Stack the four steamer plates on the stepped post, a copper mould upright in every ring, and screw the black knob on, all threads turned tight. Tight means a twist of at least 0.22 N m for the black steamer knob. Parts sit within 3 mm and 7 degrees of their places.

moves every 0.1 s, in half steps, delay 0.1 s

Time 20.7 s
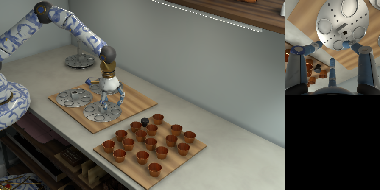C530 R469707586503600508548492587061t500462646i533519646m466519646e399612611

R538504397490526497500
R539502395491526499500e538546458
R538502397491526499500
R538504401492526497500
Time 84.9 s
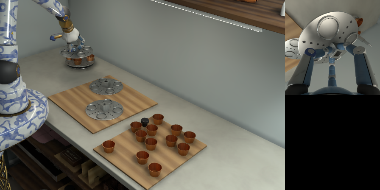C530 R414677683511588546522453585021t500492643i522510645m479510645e370579596

R486448601503538500500e440542565
R485458605501538498500
R485470610501538498500
R484482614503538500500t500515491i462487474m537489476
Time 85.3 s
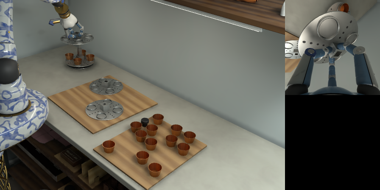C530 R412668701521588542541453578021t500492643i522510645m479510645e358587609

R483490611503536500500
R483494609504534498500
R488502588504526498500
R491512560503516500500
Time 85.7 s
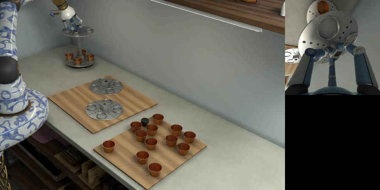C530 R408666726533588533561453563021t500492643i522510645m479510645e356607628

R498510530504508501500t500514492i462488475
R499502512
R499498502503500500500t500513492i462488474m538490475
hold
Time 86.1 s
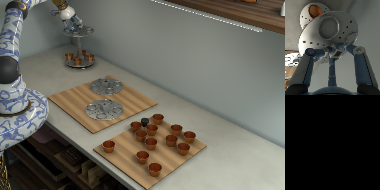C530 R408669732535588532565453559021t500491643i522511645m479510645e360618635

hold
R501518498t500513493i462489475m537491476
R503542500499500502500t500512493
R502560501
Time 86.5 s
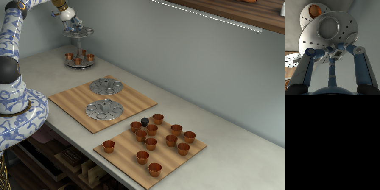C530 R408672732535588533565452559022t500492643i522511645m479511645e359618635

R503566500i461490475m538490475
R498568499
R498566499t500511494m538491476
R501556498
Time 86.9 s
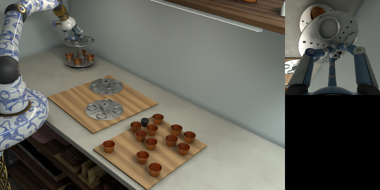C530 R408686733534588532565453560022t500492643i522511645m479511645e358622637

R500544497e490518507
R500524497t500510494e491514506
Ri461490474
hold
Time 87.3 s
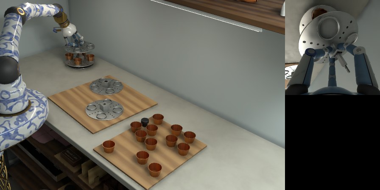C530 R408694732534588532565453559022t500492643i522511645m479511646e356626638

Rt500510495m539492476
Rt500509495
hold
R498500499i461491474m539492475
R498506499499500502500
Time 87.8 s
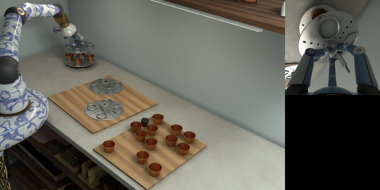C530 R408694732534588532565453559022t500491643i522511645m479511646e356626638

R497508498t500508495i460491474
R498508499t500508496
R498504499
R500500500
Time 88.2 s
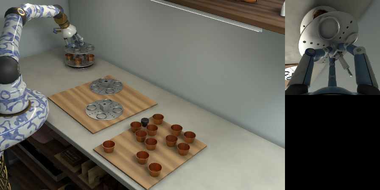C530 R408696732533589531566454560022t500492643i522511645m479511646e357627638

hold
hold
hold
R500512500
R500528500
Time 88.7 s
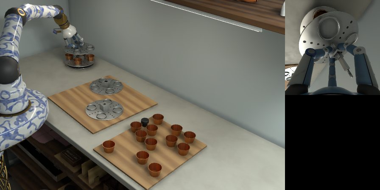C530 R408696732533589531566454560022t500491644i522511645m479511646e357627638

R500538500
R500534497
R500526497
R500516500
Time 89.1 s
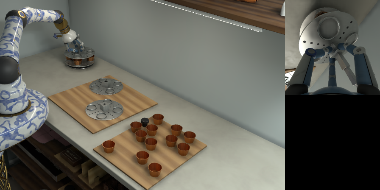C530 R408703732533589531566454560022t500491644i522511645m479511646e357630639

R500506500
hold
hold
hold
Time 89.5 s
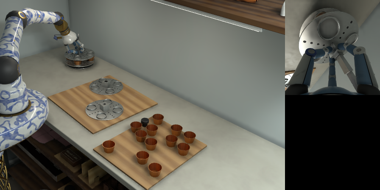C530 R408705732533589531566454560022t500492644i522512645m479511646e356631640

hold
hold
R500498497
Rt500507496
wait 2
Rt500504498i477493489m522494489
R500498500t500500501i499500500m501500500
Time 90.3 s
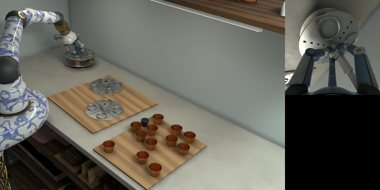C530 R408705732533589531566454560022t500491644i522512645m479511646e356631639

Rt500499500i501500500m500501500
R500496500t500498500i501501500m499501500
Rt500498499i501501499
R498494499t500497500m499501500
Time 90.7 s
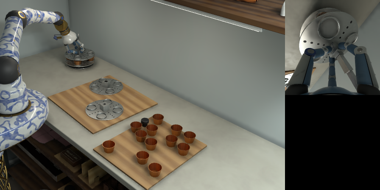C530 R408705732533589531566454560027t500490644i524512646m476512646e356631639

R490480490t500486501i507505500m493505500
R482464480t500478503i512508501m487510500
R480446466499502502500t500478502i512508501
R487442453t500486501i507505500m494504500
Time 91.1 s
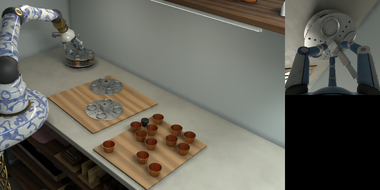C530 R405700729533589532566454560052t500472646i532518646m468518647e354626638

R510462431t500493500i501501500m499500500
R535488407496502502500i498499500m502498500
R551502396495502504500i497499500e503436462
R555506394495504504500i498499500m502499500
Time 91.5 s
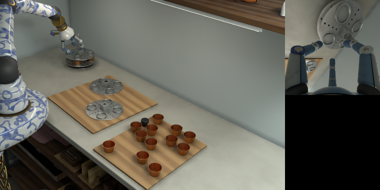C530 R409694714532590530567456559063t500462646i535520646m465520646e350612630

R553506393493504503500
R553506393
R555506394493502503500
R553506395495504504500
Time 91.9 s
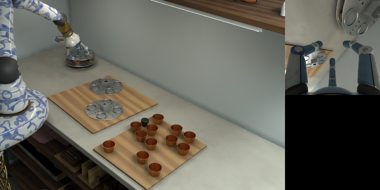C530 R419695692531591528569458559062t500462646i534520646m466519647e353599622

R553506395495504504500
R553506393495502504500
R552506397495502504500
R552506397495504504500
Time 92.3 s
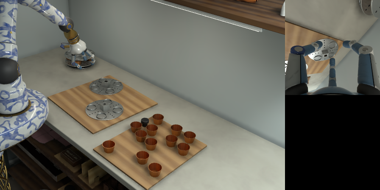C530 R430697670529592525571461560062t500462646i534520646m466519647e363589613

R553506395493504503500e543476464
R553506395e543478464
R552508394495502504500e547480462
R552508394495502504500
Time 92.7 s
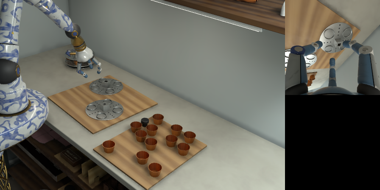C530 R441698648529593522572464559062t500462646i534520646m466519647e373583604

R553506395495502504500
R553506395496504502500
R551506396496504502500
R552506397495502504500
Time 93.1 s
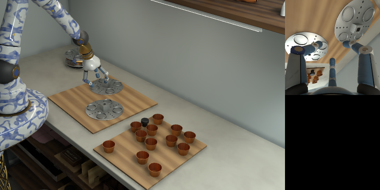C530 R451699629527594519574467559062t500462646i534520646m466519647e384580595

R552506397495502504500
R553508395495504504500
R551508396e540506475
R549506398496502502500e541508478
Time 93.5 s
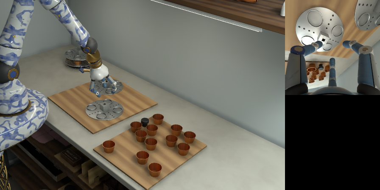C530 R463701605525596516576471558062t500462646i534520646m466519647e394579587

R552506397496502502500
R552506397496502502500
R552506397496504502500
R551506396495504504500
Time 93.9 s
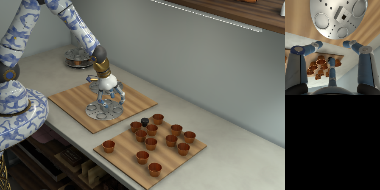C530 R472702586524596514577473558062t500462646i534520646m466519647e403581581

R552506397
R553508395496502502500
R551506396496502502500
R551506396496502502500e552534473
